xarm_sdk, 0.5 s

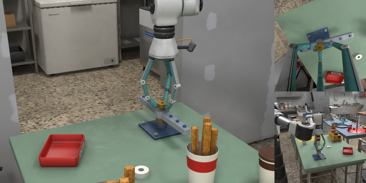R 419 -111 85, 0 0 -100, 63 78 0, 28, tips 0 -21 200, 16 10 199, -19 10 199. Base. Camera 784 868 522, -26 -90 -36, -96 28 -1
arm.set_servo_cartesian([419.4, -111.1, 85.4, 179.9, 0.2, 141.3])
arm.set_gripper_position(135)
arm.move_thumb(0.0, -20.7, 199.7)
arm.move_index(16.1, 10.1, 199.5)
arm.move_middle(-18.7, 10.3, 199.5)
base.move(0.0, 0.0, 0.0)

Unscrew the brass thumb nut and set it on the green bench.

arm.set_servo_cartesian([419.2, -111.9, 85.6, 180.3, 0.1, 203.7])
arm.set_gripper_position(53)
arm.move_thumb(0.0, -12.1, 197.5)
arm.move_index(7.3, 4.0, 196.2)
arm.move_middle(-8.7, 4.2, 196.2)
